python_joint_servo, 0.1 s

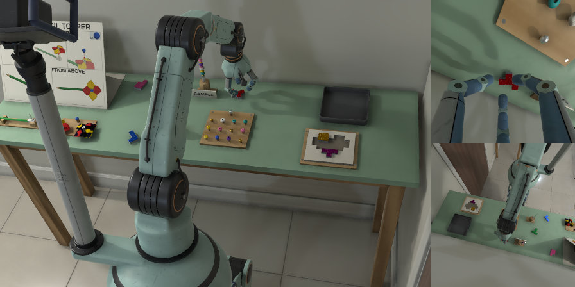R joints 6 30 89 1 41 -94, 564 -59 54, 16 -2 -99, 3 100 -2, 38, tips 0 -27 146, 23 13 146, -24 13 147. Torso joints 155. Base. Camera -732 -447 1239, 63 25 -73, 24 -96 -12
arm.servo_j([0.097, 0.527, 1.549, 0.014, 0.712, -1.647])
arm.gripper.move(0.038)
arm.move_thumb(0.000, -0.027, 0.146)
arm.move_index(0.023, 0.013, 0.146)
arm.move_middle(-0.024, 0.013, 0.147)
torso.move(0.155)
base.move(0.000, 0.000, 0.000)

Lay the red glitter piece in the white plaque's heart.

arm.servo_j([0.074, 0.636, 1.361, 0.020, 0.927, -1.644])
arm.move_thumb(0.000, -0.028, 0.146)
arm.move_index(0.024, 0.014, 0.146)
arm.move_middle(-0.023, 0.013, 0.146)
